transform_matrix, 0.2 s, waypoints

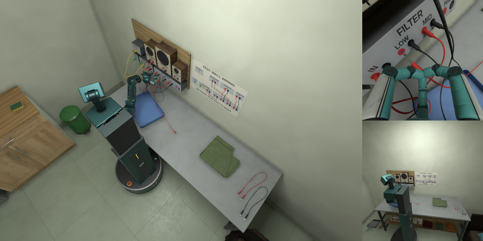R 174 -572 289, -40 -62 -68, -31 79 -53, 0, tips 0 -5 134, 8 5 139, -9 5 139. Base. Camera -827 156 1620, 36 -37 -86, -73 -68 0
matrix: -0.863 -0.312 -0.398 0.174 0.000 0.787 -0.617 -0.572 0.506 -0.532 -0.679 0.289; gripper: 0.000; thumb: 0.000 -0.005 0.134; index: 0.008 0.005 0.139; middle: -0.009 0.005 0.139
base: 0.000 0.000 0.000

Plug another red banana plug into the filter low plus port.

matrix: -0.864 -0.313 -0.395 0.173 0.001 0.783 -0.622 -0.573 0.504 -0.538 -0.676 0.290; gripper: 0.014; thumb: 0.000 0.008 0.124; index: -0.016 -0.010 0.114; middle: 0.015 -0.009 0.114
